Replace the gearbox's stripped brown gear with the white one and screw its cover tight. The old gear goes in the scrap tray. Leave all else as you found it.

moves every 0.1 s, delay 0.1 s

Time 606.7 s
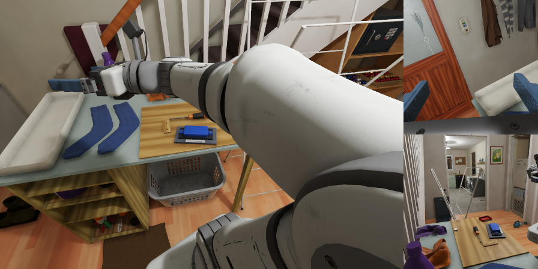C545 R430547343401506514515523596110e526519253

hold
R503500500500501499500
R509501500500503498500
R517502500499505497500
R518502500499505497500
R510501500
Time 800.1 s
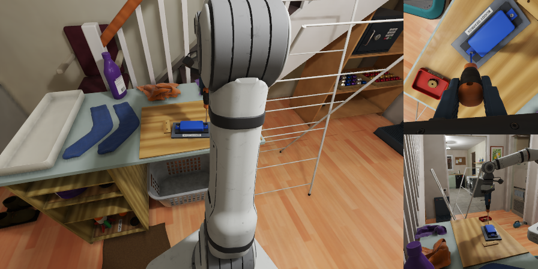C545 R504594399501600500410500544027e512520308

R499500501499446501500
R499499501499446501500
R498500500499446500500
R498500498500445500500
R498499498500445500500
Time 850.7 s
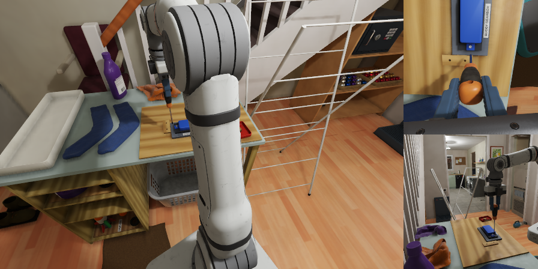C545 R468590397501600500548500412027e502522311

R506498501499450501500
R507498501499449501500
R507498501500449501500
R506499500500449500500
R504499500500453500500
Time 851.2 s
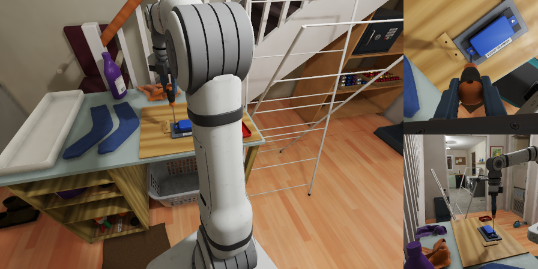C545 R471590397500600500599500485027e503522310

R502499500500470500500
hold
R500499500500498500500
hold
hold
R500501500
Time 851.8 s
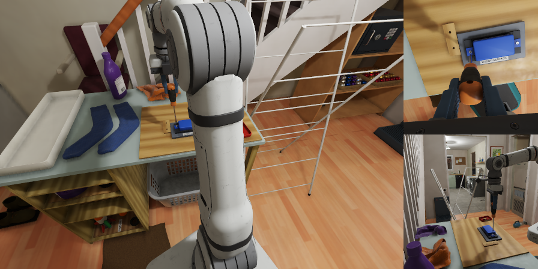C545 R472589397500600501599500512027e503521310

R500502500
R500504500
R499505500
R499505500
R500505500
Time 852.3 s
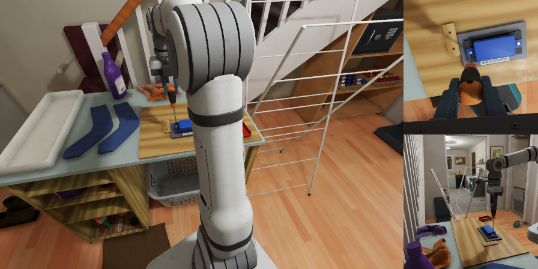C545 R471592397500600501599500511027e503522310

R501505500
R500504500
R500504500
R500504500
R500504500
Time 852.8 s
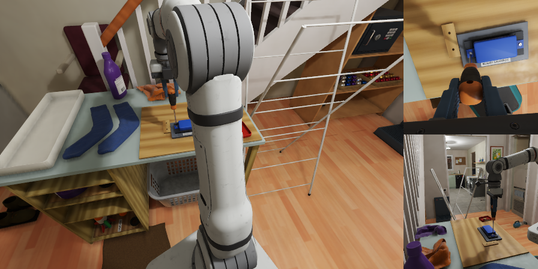C545 R471594397500600501599500511027e503522311

R500504500
R500505499
R500500500
hold
hold
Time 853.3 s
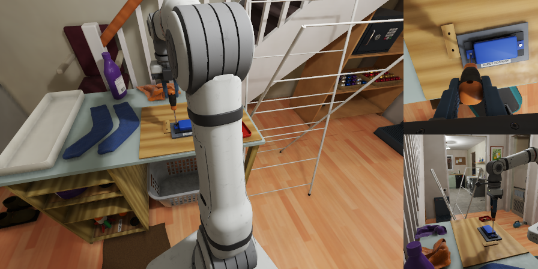C545 R471594398500600501599500511027e503522311

hold
hold
hold
R500502498
R500504499499503500500
R500504500499521500500
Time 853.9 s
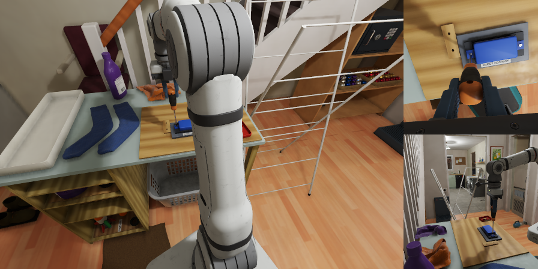C545 R471594398500600501599500510027e503522311

R499504500499542500500
R499504499500553500500
R499504499500555500500
R500504499500555501500
R500504501499555501500
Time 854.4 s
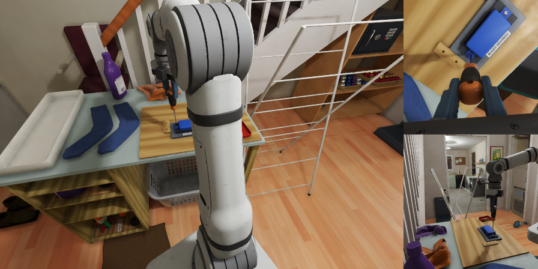C545 R471594397501600501571500430027e503522311

R500504500500555501500
R499504500500555500500
R499504500500554500500
R499504501500554500500
R499504501500555500500
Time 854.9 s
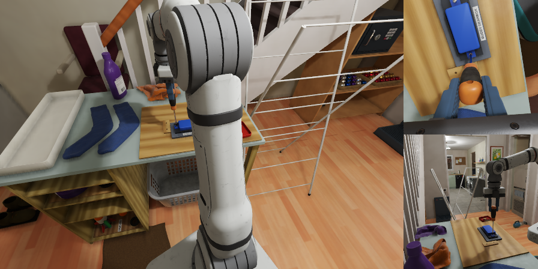C545 R471594398501600501482501402027e503522311

R500504501500555500500
R501504501500555501500
R501504500501555501500
R500504499501555500500
R499504501500555499500
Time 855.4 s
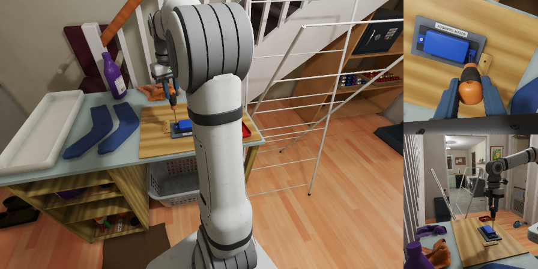C545 R472594398500600501408500461027e503522311

R500504501500555500500
R501504501500555500500
R501504499501555500500
R500503501500555499500
R500503500500555499500
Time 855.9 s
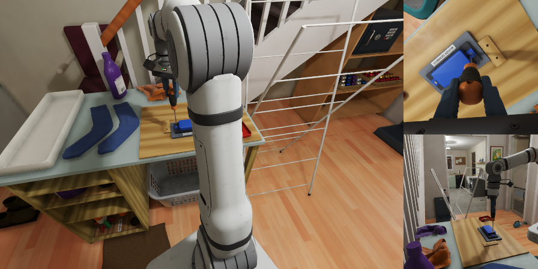C545 R472595398500600500417500556027e503522312

R500503500500555499500
R500503499501555499500
R501503500500551500500
R501503499500532500500
R501503499500513500500
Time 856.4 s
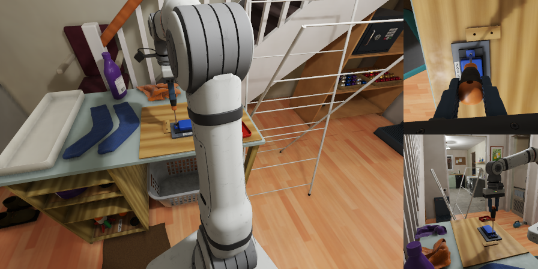C545 R472595398499600500488499599027e503522311

hold
hold
R500499500
R498496500499496499500
R498495500499478499500
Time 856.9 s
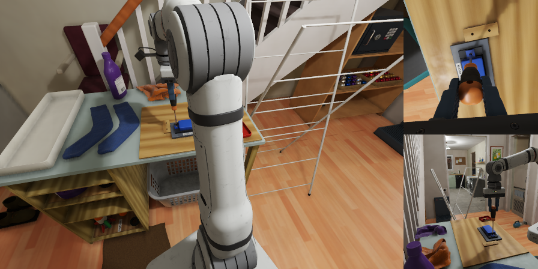C545 R472594397500600500489500599027e503522311

R499497500499458500500
R501499501499448501500
R501499501499446501500
R500500499500446500500
R499500498500446500500
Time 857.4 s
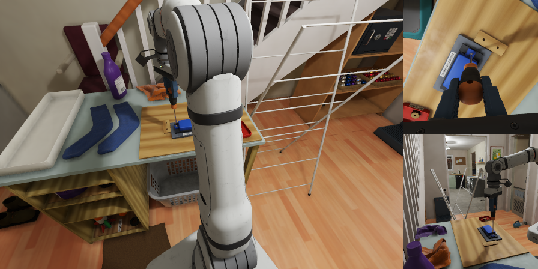C545 R471593398500600500416500555027e503522311

R499499499499446500500
R502499501499446501500
R502500501499446501500
R500500499500446500500
R499500499500446500500
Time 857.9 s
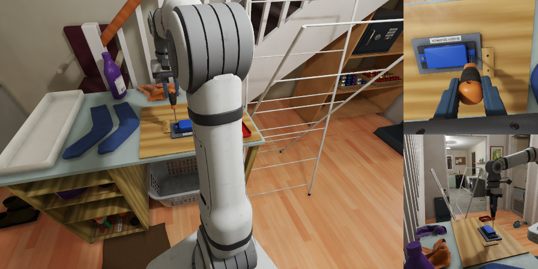C545 R472593397500600500408500461027e503522311

R500500500499446500500
R501499501499446500500
R500500501499446500500
R501500499500446501500
R501500499500446501500
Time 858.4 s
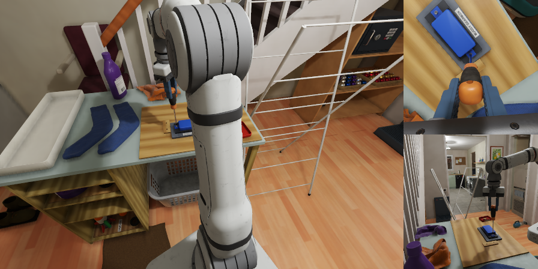C545 R472594397500600500491500400027e503522311

R499499501499445500500
R499499501499445500500
R499500501499446500500
R502500499500446501500
R501500499500446501500
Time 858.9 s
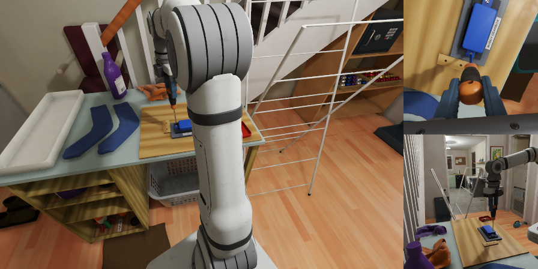C545 R472593398500600500572500431027e503522311

R499500501499446500500
R499499501499446500500
R499501501499449500500
R501504499500467501500
R501507499
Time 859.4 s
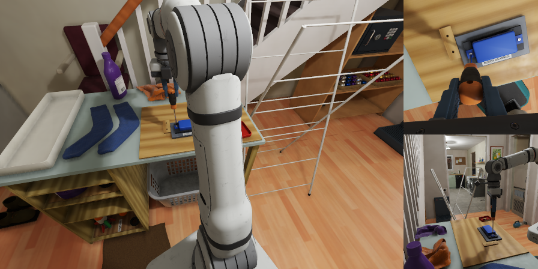C545 R472595398500600500599500511027e503522312

R501506499
hold
hold
hold
R499504500500522499500
R499504501500544499500
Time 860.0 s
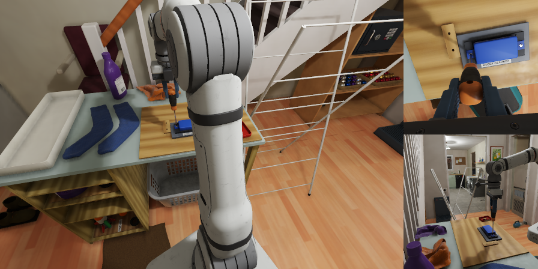C545 R472595398500600501600500509027e503522311

R500504501500554500500
R501504501500555500500
R501504499501555500500
R499504499501556499500
R500504500500556499500
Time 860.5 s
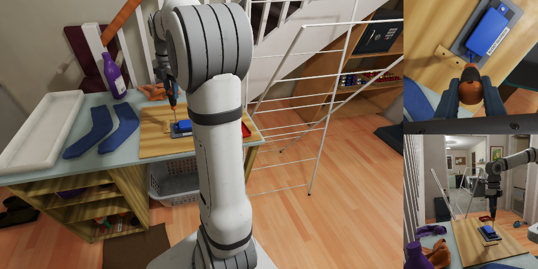C545 R472595398500600501565501424027e503522311

R501504500500555500500
R501503500500555500500
R501503500500555500500
R499503500500556499500
R500503500500556499500
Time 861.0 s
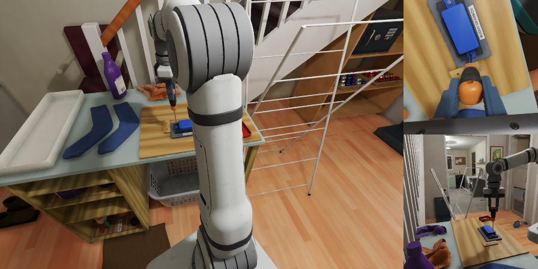C545 R472595398500600500472500404027e503522311

R501503499500555500500
R501503499500555500500
R499503499500556499500
R499503499500556499500
R500503499500555500500
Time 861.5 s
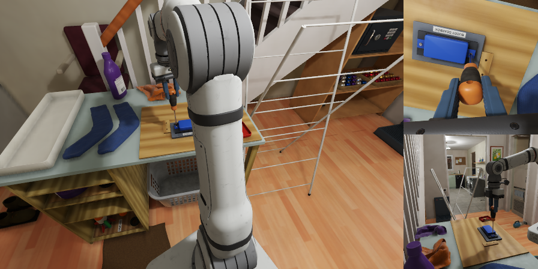C545 R471595398500600501404501471027e503522311

R500503500500555500500
R500503499500555500500
R500503499500555500500
R500503500500556500500
R500503501499556500500
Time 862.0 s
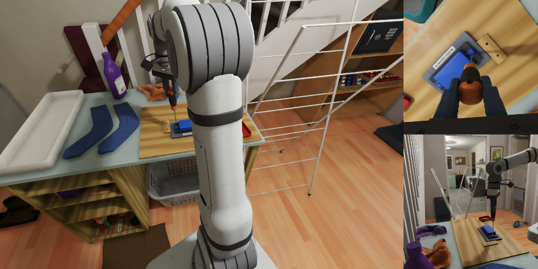C545 R471595398500600501423499563027e503522311

R499503500500555500500
R500503498501552500500
R500503500500534500500
hold
hold
